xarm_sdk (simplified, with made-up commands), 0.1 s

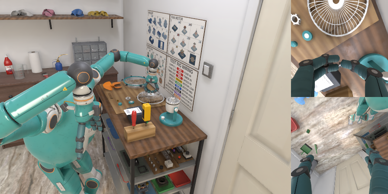R 298 -380 380, 2 0 -100, 0 100 0, 126, tips 0 -75 146, 12 74 147, -12 74 147. L 398 519 153, -5 1 -100, 100 -6 -5, 3, tips 0 11 129, 12 -8 131, -12 -9 131. Base. Camera 557 -901 821, -12 89 -44, 99 15 3
right.set_servo_cartesian([297.6, -380.1, 379.7, -180.0, 1.1, 179.9])
right.set_gripper_position(850)
right.move_thumb(0.0, -74.9, 145.6)
right.move_index(11.5, 73.7, 146.7)
right.move_middle(-11.5, 73.7, 146.7)
left.set_servo_cartesian([398.4, 518.7, 152.6, -177.0, -0.3, 86.5])
left.set_gripper_position(17)
left.move_thumb(0.0, 11.4, 129.5)
left.move_index(11.5, -7.9, 130.7)
left.move_middle(-11.5, -8.7, 130.9)
base.move(0.0, 0.0, 0.0)

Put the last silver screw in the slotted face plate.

right.set_servo_cartesian([297.7, -380.3, 379.6, -180.0, 1.1, 179.9])
right.move_index(11.5, 73.6, 146.8)
right.move_middle(-11.5, 73.6, 146.8)
left.set_servo_cartesian([448.0, 495.4, 165.7, -177.0, -0.3, 82.3])
left.set_gripper_position(10)
left.move_thumb(0.0, 10.2, 129.3)
left.move_index(11.5, -8.4, 130.7)
left.move_middle(-11.5, -8.1, 130.4)
base.move(-0.1, 0.0, 0.0)
